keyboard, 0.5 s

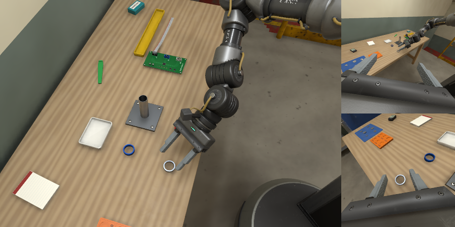R 15 737 344, -62 60 -50, -63 0 78, 60. L 191 474 -85, -42 32 85, 91 9 41, 110. Camera 792, 1 83 56, 100 -1 0

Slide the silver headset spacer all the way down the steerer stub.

R> a1 f8 s1
